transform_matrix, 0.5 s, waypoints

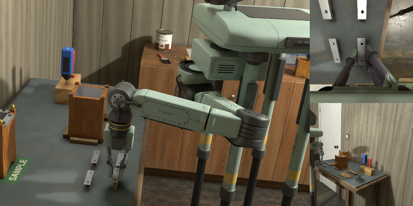R 521 233 64, 0 0 -100, -97 26 0, 18. Base. Camera 743 1423 816, -24 -89 -39, -97 21 10
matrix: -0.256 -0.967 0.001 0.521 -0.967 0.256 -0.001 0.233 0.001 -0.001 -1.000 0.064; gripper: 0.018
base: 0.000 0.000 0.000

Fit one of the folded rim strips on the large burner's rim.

matrix: -0.257 -0.966 0.000 0.522 -0.966 0.257 -0.001 0.082 0.001 0.000 -1.000 0.186; gripper: 0.013
